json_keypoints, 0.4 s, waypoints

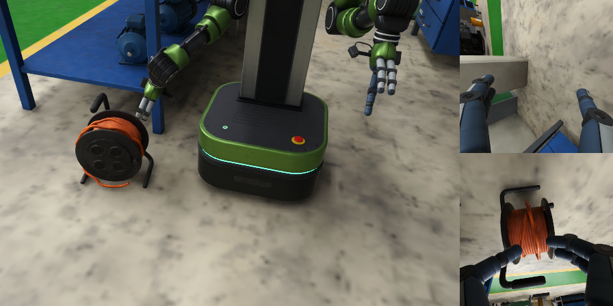R 240 -414 309, 14 -38 -91, 98 19 7, 39, tips 0 -29 129, 12 21 128, -12 34 133. L 428 280 604, 77 0 -64, -64 0 -77, 126, tips 0 75 145, 12 -74 147, -12 -74 147. Camera 1296 75 1042, -78 -13 -61, -21 98 7
{"right": {"points": [223.0, -368.6, 418.8, 210.9, -419.6, 306.9, 269.0, -408.4, 311.3], "thumb": [0.0, -28.8, 129.3], "index": [11.5, 21.5, 128.1], "middle": [-11.5, 33.7, 132.5]}, "left": {"points": [336.4, 280.3, 681.2, 381.5, 280.2, 548.1, 475.3, 280.4, 660.2], "thumb": [0.0, 75.2, 145.4], "index": [11.5, -74.1, 146.5], "middle": [-11.5, -74.1, 146.5]}}

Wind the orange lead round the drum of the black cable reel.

{"right": {"points": [225.9, -376.9, 443.6, 212.7, -421.1, 329.0, 270.8, -410.2, 333.4], "thumb": [0.0, -29.2, 129.5], "index": [11.5, 26.8, 130.2], "middle": [-11.5, 27.7, 130.7]}, "left": {"points": [337.3, 280.2, 681.4, 382.4, 280.0, 548.4, 476.2, 280.2, 660.3]}}
